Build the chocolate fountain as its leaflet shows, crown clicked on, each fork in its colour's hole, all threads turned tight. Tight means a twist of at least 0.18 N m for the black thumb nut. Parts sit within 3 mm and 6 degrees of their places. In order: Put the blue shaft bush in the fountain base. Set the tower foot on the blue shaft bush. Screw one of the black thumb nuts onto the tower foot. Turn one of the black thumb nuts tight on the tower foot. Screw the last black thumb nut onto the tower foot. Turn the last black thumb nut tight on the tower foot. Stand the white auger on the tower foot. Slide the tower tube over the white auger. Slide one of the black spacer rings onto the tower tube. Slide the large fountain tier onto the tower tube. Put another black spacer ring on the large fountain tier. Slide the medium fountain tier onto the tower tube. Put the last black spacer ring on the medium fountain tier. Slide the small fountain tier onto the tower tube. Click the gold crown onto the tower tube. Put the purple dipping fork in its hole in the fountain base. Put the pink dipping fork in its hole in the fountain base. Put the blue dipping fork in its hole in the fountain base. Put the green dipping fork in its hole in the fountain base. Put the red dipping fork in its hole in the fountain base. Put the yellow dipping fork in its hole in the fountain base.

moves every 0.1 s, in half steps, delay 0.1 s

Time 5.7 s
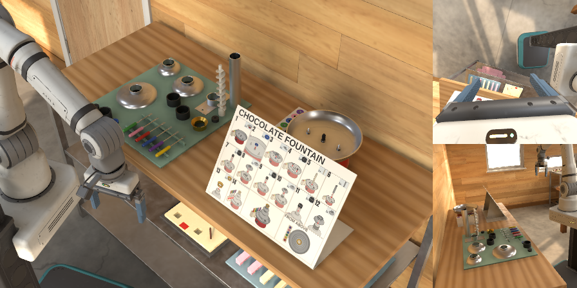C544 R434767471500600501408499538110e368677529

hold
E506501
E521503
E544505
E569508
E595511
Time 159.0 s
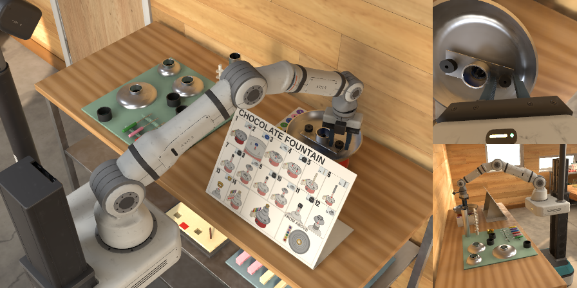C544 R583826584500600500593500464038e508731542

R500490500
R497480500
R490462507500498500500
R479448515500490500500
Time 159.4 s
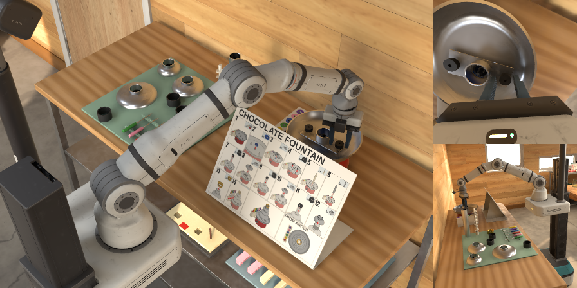C544 R583824584500600500593500464038e507730542

R460440531500476500500
R435432554500464500495
R419444561500454500500
R412458568500446500500
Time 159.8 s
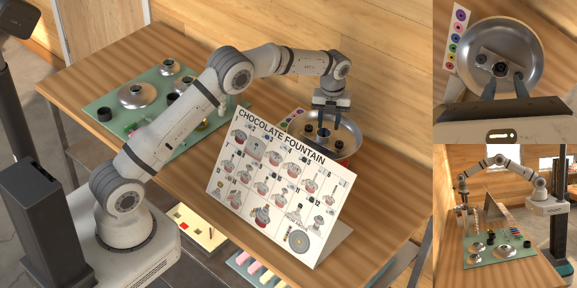C544 R572810592500600500599500484038e500721544

R405462572500440500500
R402462575499440501500
R402464575499440501500
R402468575500440500500
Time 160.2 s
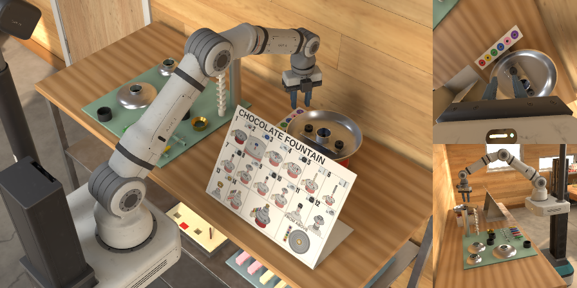C544 R554803606501600500597499523032e488711549

R402468575501440501500
R404468573500440503500
R405470575499440501500
R404470576500440500500
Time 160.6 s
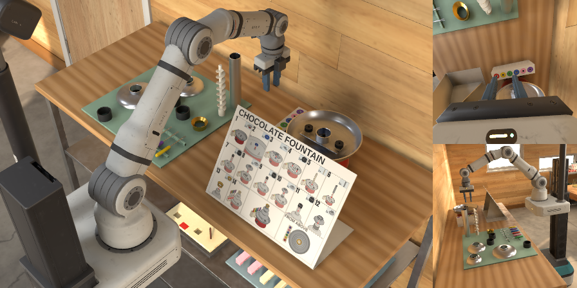C544 R530795624500600500573500569032e476706555

R401470576500440500500
R402472575500442500500
R404480573500444500500
R409486570501450501500
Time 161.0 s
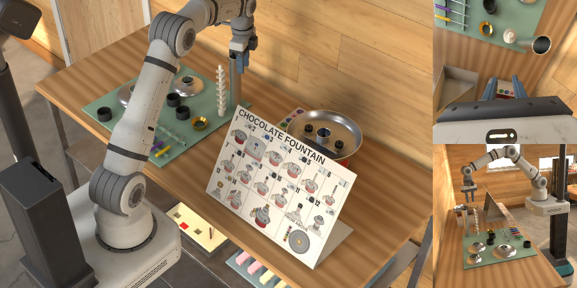C544 R508789640501600500535500594032e465705561

R425496558501462501500
R446504542499474501500
R467510524499486501500
R486510511501494501500
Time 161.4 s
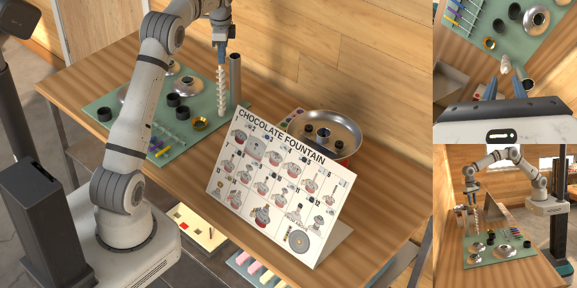C544 R493789651500600499509501600032e458708568

hold
hold
R500500500
hold
hold
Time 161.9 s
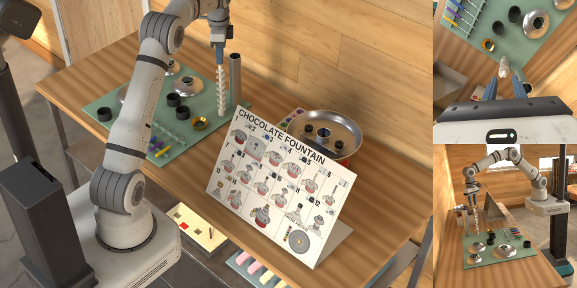C544 R492790652500600500508500600032e458709569

R500504500
R500508500
R500518500
R501526499
R500530500
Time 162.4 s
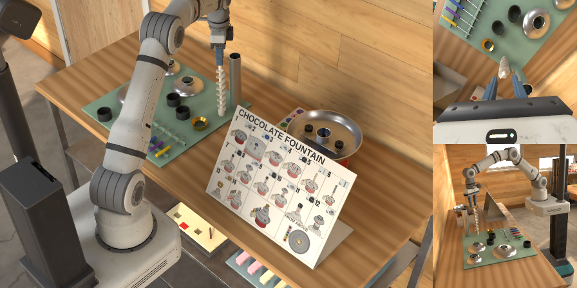C544 R492791652500600500508500600032e458709569

R499526499
R499518499
R500510500
hold
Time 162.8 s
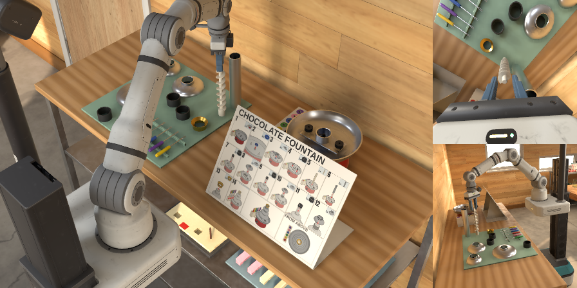C544 R492797652500600500508500600032e458711570

hold
R500498500500500500475
hold
hold
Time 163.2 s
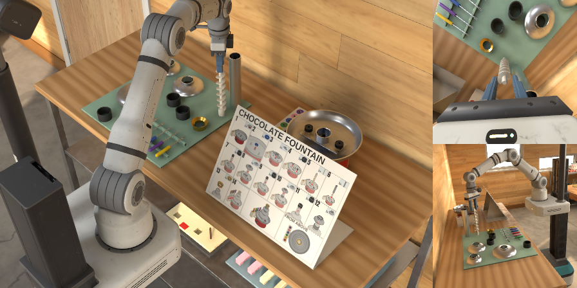C544 R492798652500600500508500600031e458711570

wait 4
R500500500500500500495
hold
hold
hold
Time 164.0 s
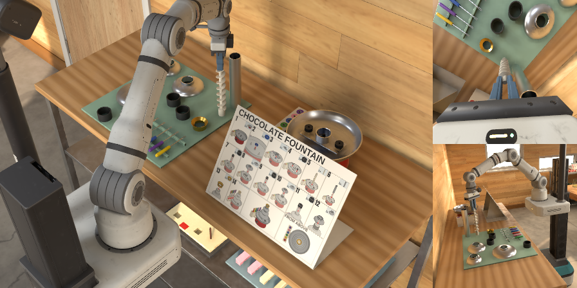C544 R492798652500600500508500600011e458711570

hold
R499492499
R499482499
R500466500
R503452497
R514444489
